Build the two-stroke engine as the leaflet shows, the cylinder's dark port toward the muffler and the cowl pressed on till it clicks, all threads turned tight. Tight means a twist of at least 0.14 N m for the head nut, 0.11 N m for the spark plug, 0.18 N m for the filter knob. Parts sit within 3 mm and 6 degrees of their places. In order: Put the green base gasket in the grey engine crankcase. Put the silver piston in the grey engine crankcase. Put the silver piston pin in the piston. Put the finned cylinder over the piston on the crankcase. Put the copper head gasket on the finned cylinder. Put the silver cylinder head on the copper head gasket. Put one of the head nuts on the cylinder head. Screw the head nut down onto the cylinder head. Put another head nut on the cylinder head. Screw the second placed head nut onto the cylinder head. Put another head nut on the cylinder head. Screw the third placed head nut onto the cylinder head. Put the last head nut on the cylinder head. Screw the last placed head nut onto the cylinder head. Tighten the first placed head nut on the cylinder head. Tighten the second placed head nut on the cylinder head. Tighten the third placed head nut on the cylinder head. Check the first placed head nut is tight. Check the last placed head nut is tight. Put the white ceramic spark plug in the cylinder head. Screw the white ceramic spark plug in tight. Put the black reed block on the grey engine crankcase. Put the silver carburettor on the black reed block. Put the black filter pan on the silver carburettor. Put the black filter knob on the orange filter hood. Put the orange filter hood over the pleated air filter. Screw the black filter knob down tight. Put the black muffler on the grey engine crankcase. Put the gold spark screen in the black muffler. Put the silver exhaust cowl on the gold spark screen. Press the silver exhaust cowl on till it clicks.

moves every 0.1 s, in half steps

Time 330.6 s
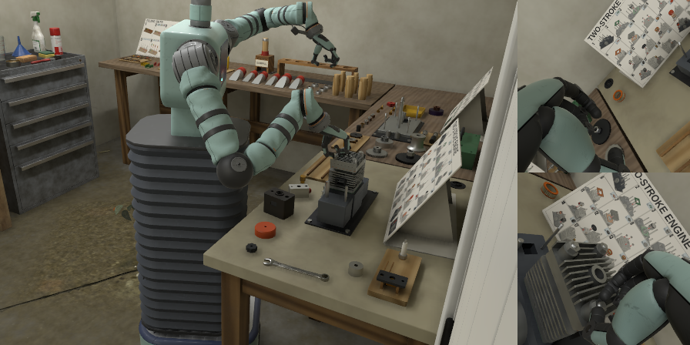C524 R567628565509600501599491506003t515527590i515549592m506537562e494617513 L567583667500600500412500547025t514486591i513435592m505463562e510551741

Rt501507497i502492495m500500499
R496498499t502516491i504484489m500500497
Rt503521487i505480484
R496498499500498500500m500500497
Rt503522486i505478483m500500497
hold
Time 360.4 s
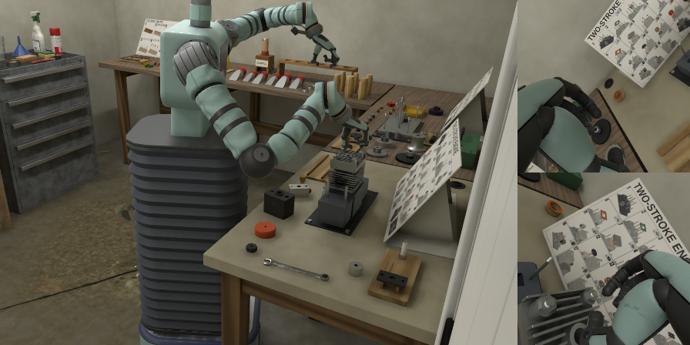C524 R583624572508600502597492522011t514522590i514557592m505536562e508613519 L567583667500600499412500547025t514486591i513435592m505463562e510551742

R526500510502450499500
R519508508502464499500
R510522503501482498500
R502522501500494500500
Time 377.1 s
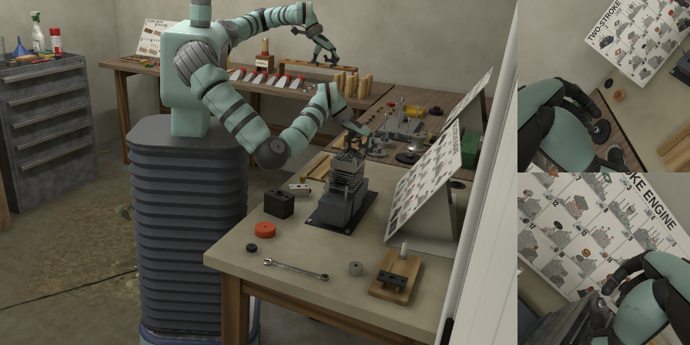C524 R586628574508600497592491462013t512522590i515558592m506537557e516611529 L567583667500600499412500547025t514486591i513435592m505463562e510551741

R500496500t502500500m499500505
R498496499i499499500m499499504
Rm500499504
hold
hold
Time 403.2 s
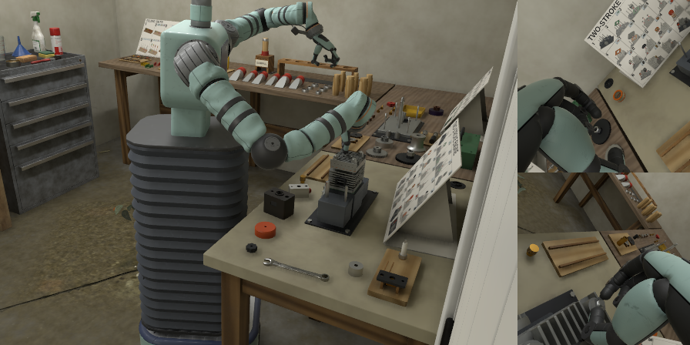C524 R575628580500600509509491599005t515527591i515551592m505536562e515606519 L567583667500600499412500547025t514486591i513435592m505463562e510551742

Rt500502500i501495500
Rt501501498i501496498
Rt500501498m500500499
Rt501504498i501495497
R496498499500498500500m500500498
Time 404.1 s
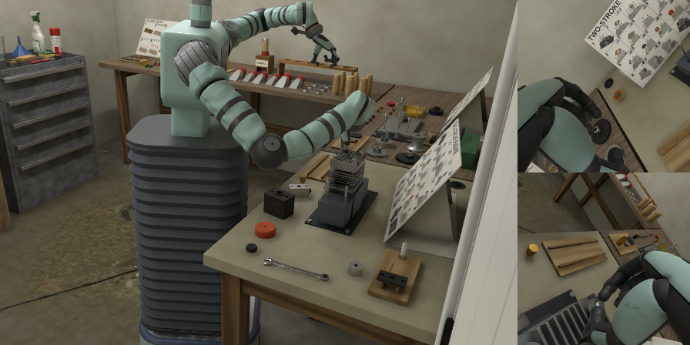C524 R575628581501600509509491599003t515527590i516548592m505537559e514606518 L567583667500600499412500547025t514486591i513435592m505463562e510551742

Rt501507497i501492495m500500499
R497498497500502500500
R497498497500502500500t501509496i501490494m500500499
hold
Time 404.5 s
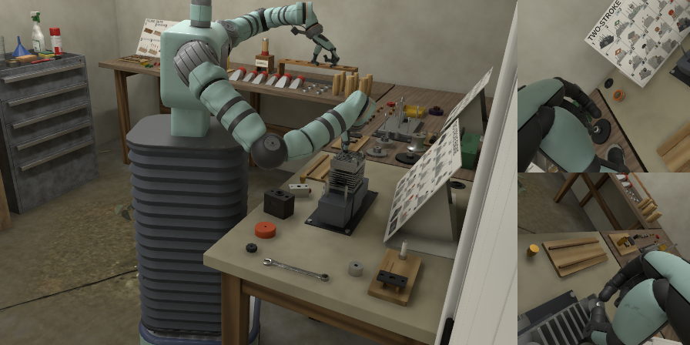C524 R575628581501600509509491599003t514527590i515549592m505537558e515606518 L567583667500600499412500547025t514486591i513435592m505463562e510551742

hold
Rt502510495i503489493m500500499
hold
Rt502511495i503487492
hold
Rt502513494i503486491m500500499
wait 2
R499498498500510500500t502514493i503485490
R499498498500522500500
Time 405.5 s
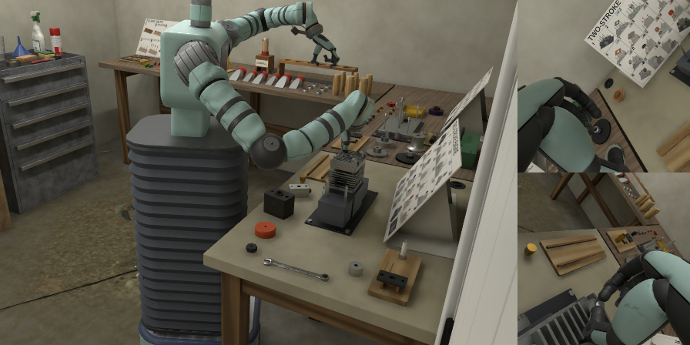C524 R575628581501600508514492599003t515527590i516549592m505537556e514606518 L567583667500600499412500547025t514486591i513435592m505463562e510551742

R497498497501526498500t502515492i503484489m500501499
R497498497501524498500
R499498498502516501500t503516491i504483487
hold
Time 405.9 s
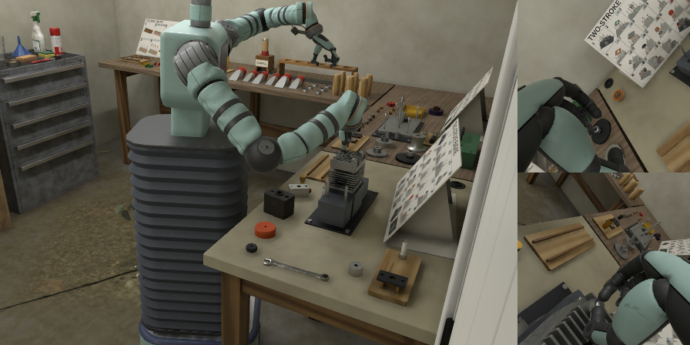C524 R575628581502600508528491596003t514528590i515549592m505538555e511608517 L567583667500600499412500547025t514486591i513435592m505463562e510551742

Rt503517491i504482487m500500499
Rt503518490i505481486
hold
R499498498500498500500t503519489i505480485
hold
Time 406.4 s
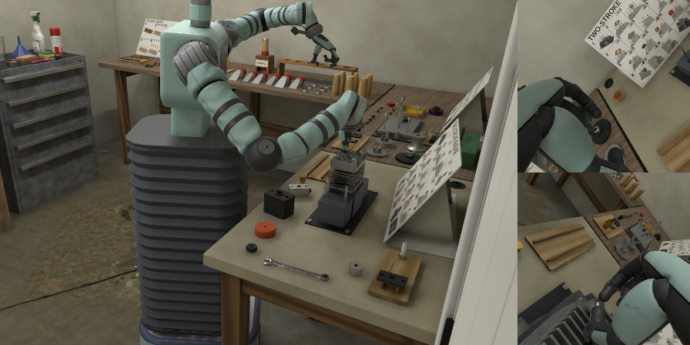C524 R575628581502600508527492596003t514528590i515549592m505538555e511608517 L567583667500600499412500547025t514486591i513435592m505463562e510551741

hold
R499498498501498498500t503520488i505479484m500500499
Rt503521487i505479483
hold
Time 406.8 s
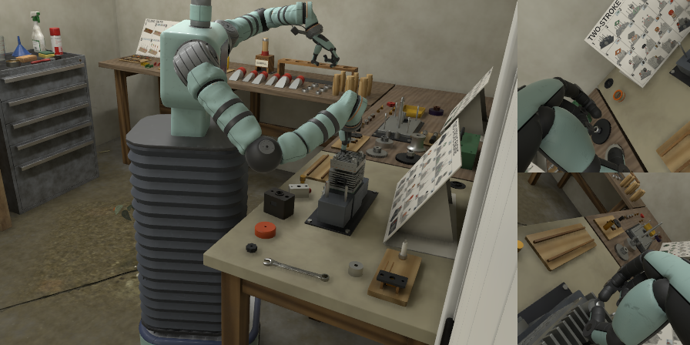C524 R575628580503600508526491596003t515528590i515549592m505538554e511608517 L567583667500600499412500547025t514486591i513435592m505463562e510551741

Rt503522486i505478481m500500499
hold
hold
R498498499500514500500e493510504
R496498499502528501500
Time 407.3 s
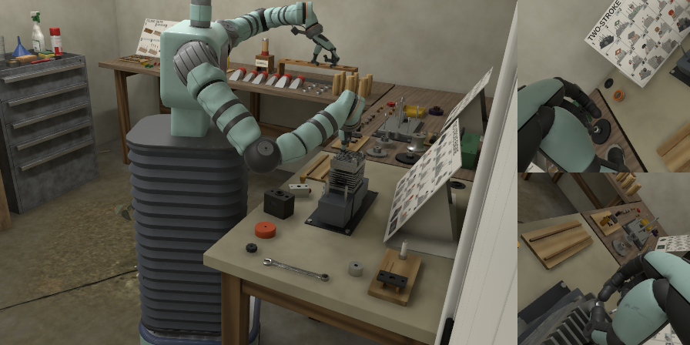C524 R575628580503600508534491594003t514528591i516549593m505538553e511609517 L567583667500600499412500547025t514486591i513435592m505463562e510551741

R497498497502532501500
R497498497500530500500
R497498497500530500500
R496498499500528500500
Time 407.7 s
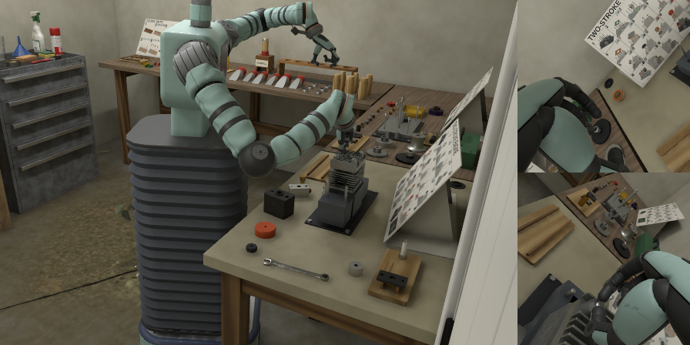C524 R575628580505600507554492583003t514528591i516549593m505537553e507611516 L567583667500600499412500547025t514486591i513435592m505463562e510551742

R497498497501528498500
R497498497501530498500
R497498497500530500500
R499498498502530501500e493516510
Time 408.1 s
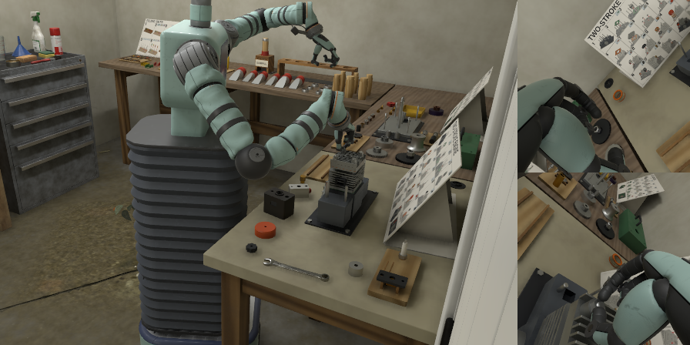C524 R575628580506600506571491570003t513528591i516549593m505537553e505612516 L567583667500600499412500547025t514486591i513435592m505463562e510551742

R499500498500530500500
R497500497500530500500
R497500497500530500500
R499500498500528500500t507522486i505477480
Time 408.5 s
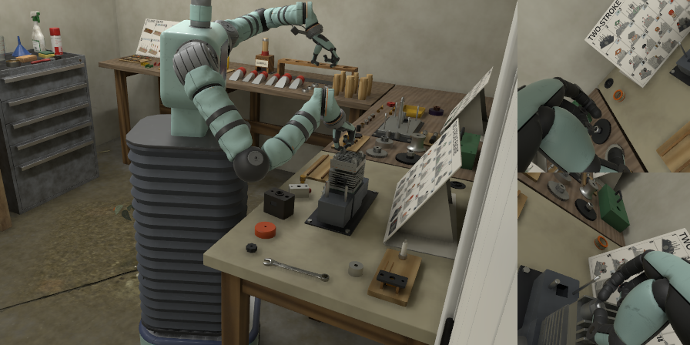C524 R574628580507600504585491552003t511528591i516549593m505537553e504615518 L567583667500600499412500547025t514486591i513435592m505463562e510552741

R499500498500516500500
hold
R499500496501502498500
hold
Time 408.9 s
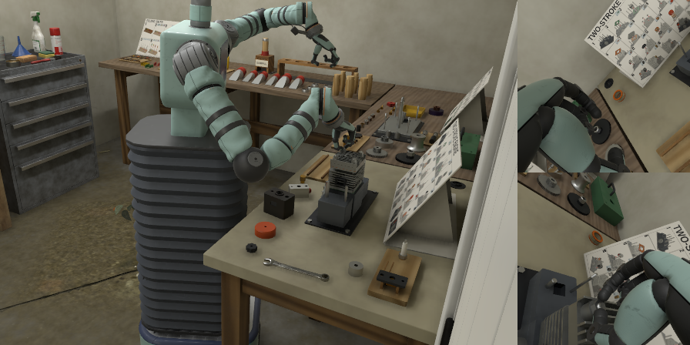C524 R574628580508600504587491548003t511528591i516549593m505537553e504616519 L567583667500600499412500547025t514486591i513435592m505463562e510552741

hold
R497500495500510500500
R497500495500520500500
R497500495500524500500
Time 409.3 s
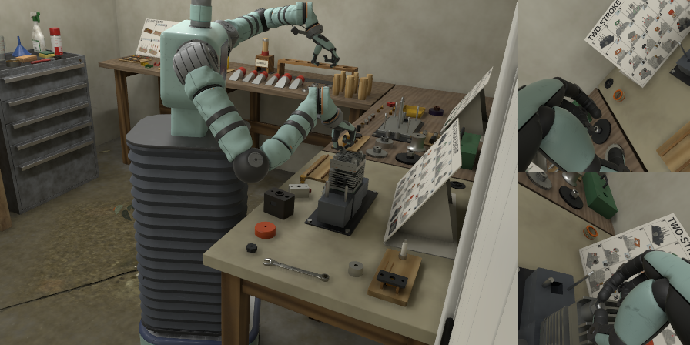C524 R574628580508600504591491540003t511528591i516549593m505537553e504617520 L567583667500600499412500547025t514486591i513435592m505463562e510552741

R497500495500522500500
R497500495500514500500t510523486
hold
hold
R497498497500500500500
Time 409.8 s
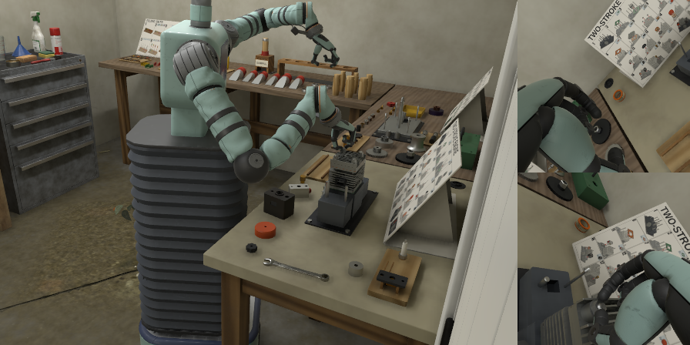C524 R574628581508600503594491532003t510528591i516549593m505537553e504618522 L567583667500600499412500547025t514486591i513435592m505463562e510552741

hold
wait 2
R497496497500500500500
Rt511523485
hold
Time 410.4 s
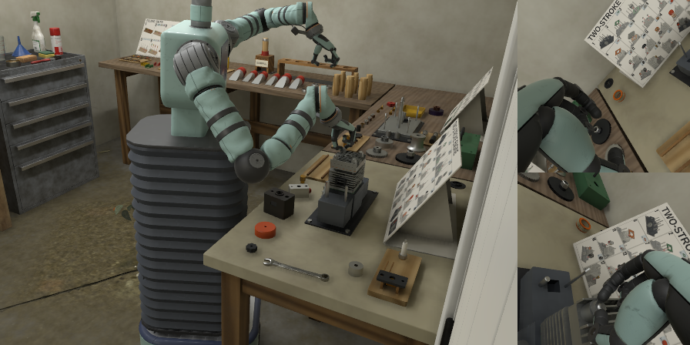C524 R574628581508600503594492533003t511528591i516549593m505537553e504618522 L567583667500600499412500547025t514486591i513435592m505463562e510552742

hold
R497498497
R497498495501498498500t506512494i502488492
R498500493501496498500t499500500i500499500
R498500493500494500500t500499500i501501500
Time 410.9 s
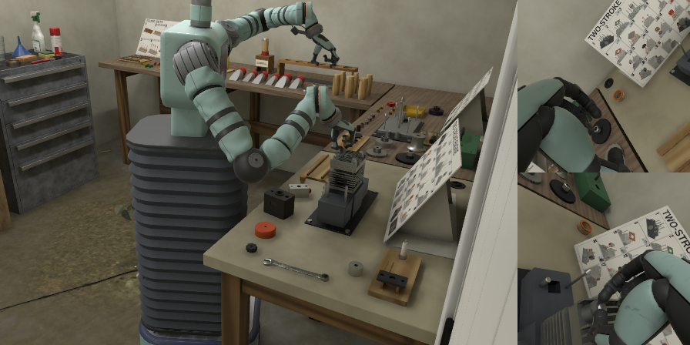C524 R574628581509600503593491535004t511527591i515549593m505537553e504618521 L567583667500600499412500547025t514486591i513435592m505463562e510551742

R498500493500492500500t500498500i501502500
R500500494500492500500t500497500i500503500
Rt500496500i500504500
R498498499500498500500t501495500i499507499m500499504
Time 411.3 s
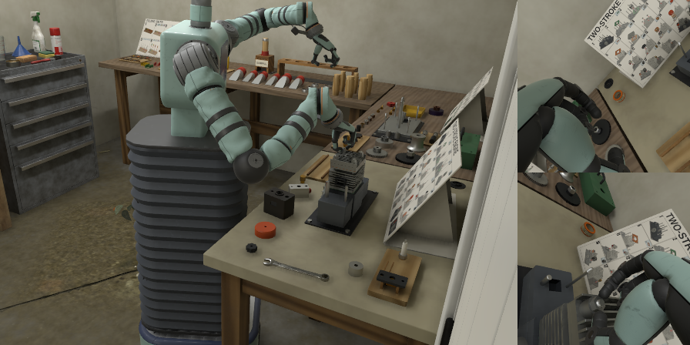C524 R575628580508600503591491539009t511524591i516553593m505537553e504617520 L567583666500600500412500547025t514486591i513435592m505463562e510552741

Rt503497500i499505499m500499506
Rt503499500m500499506
Ri499500499m500500505
R499494498500498500500m500500504
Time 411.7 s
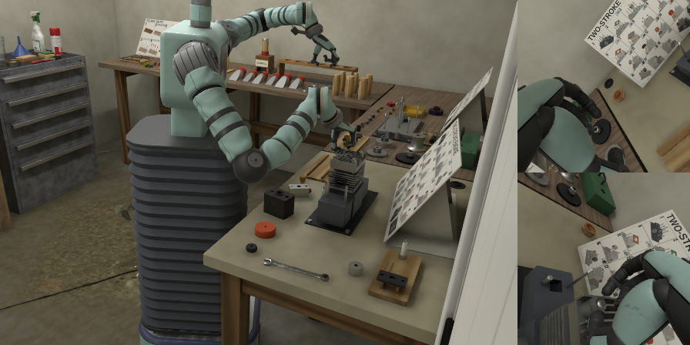C524 R574628580508600503591491540012t514522591i515557592m505536560e504617520 L567583667500600499412500547025t514486591i513435592m505463562e510552741

R503480497500488500500t501500500
R508468494500476500500
R516476490500460500500
R521488487500448500500
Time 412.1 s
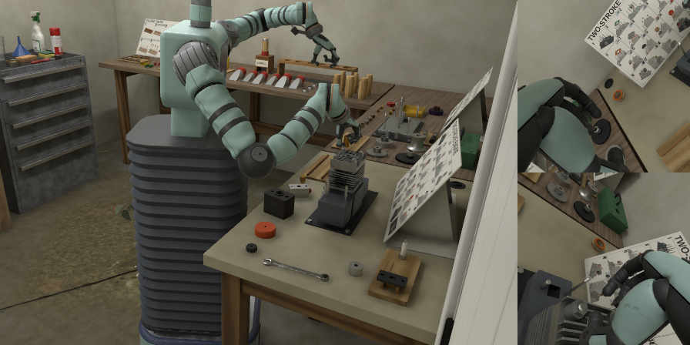C524 R577624579507600504579492561012t514522591i514557591m505536562e507612517 L567583667500600499412500547025t514486591i513435592m505463562e510552741

R523494486502444501500e519476493
R523496486502442501500e524480503
R522496488501442498500e531478509
R522498488501442498500e537476516
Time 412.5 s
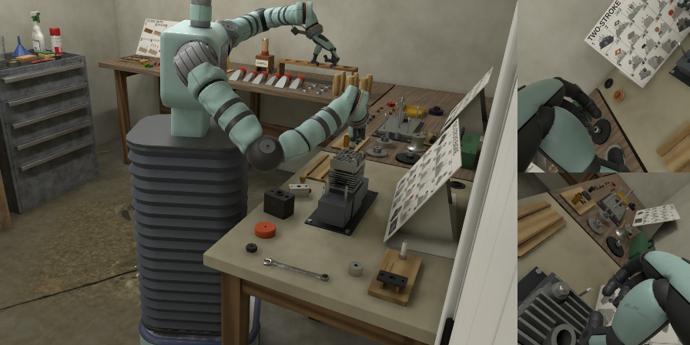C524 R583624576504600508545491589012t514522591i514557591m505536562e512607516 L567583667500600500412500547025t514486591i513435592m505463562e510552742

R520500489500446500500e540476520
R517504493500454500500
R510514495500472500500
R503522497498488499500
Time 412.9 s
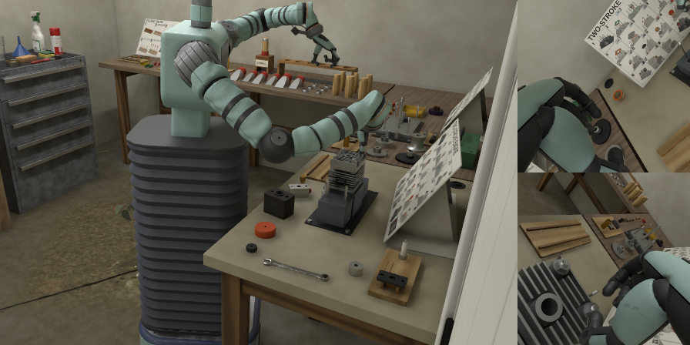C524 R586627574501600509518491598012t514522591i514557591m505536562e519603520 L567583667500600500412500547025t514486591i513435592m505463562e510552742

R499516498498496499500
hold
hold
hold
R499498498501494498500t500505500i500495500
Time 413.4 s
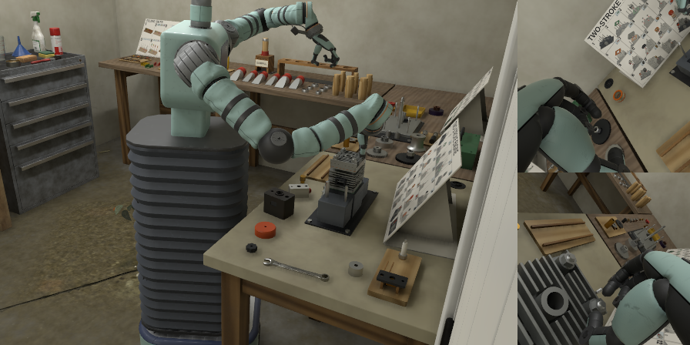C524 R586628574501600508517492598012t514522591i514557591m505536562e519603521 L567583667500600500412500547025t514486591i513435592m505463562e510552742

R499498498501490498500
R498498499500494500500
Ri500495500
Ri500495500
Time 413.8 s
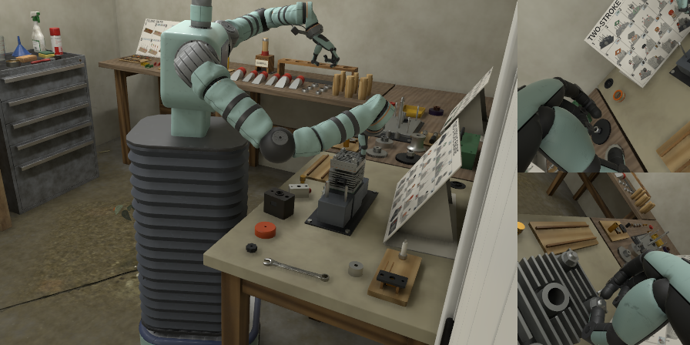C524 R587629574501600509513491599005t514527591i515552592m505536562e520603522 L567583667500600500412500547025t514486591i513435592m505463562e510552742

Rt500501500i500495500
Rt500498499i500499499
Rt501507496i502492495m500500499
Rt502516491i503484489m500500497
Rt503521487i505480485
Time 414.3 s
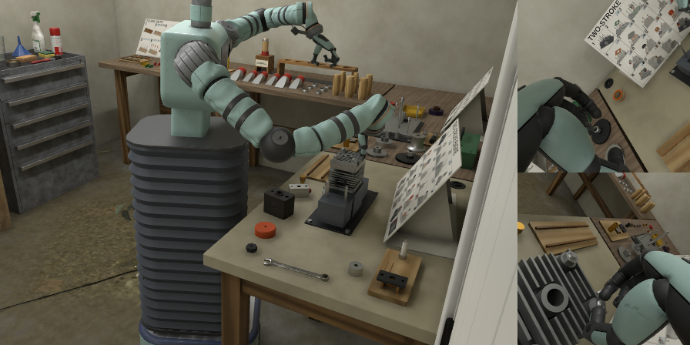C524 R587628574501600509513491599003t515527590i516549591m505536561e520603522 L567583667500600499412500547025t514486591i513435592m505463562e510552742

Rm500500497
Rt503522486i504478484m500500497
hold
Ri505478483m500500497
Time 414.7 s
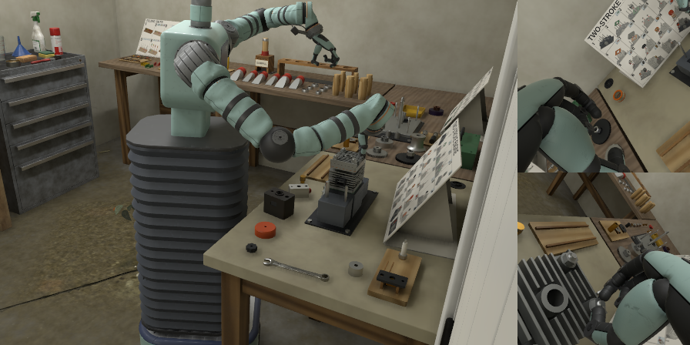C524 R587628574501600508513491599002t514528591i516549592m506536557e520603522 L567583667500600499412500547025t514486591i513435592m505463562e510552742

Rt504522485
hold
Rm500500498
hold
hold
Rm500501499
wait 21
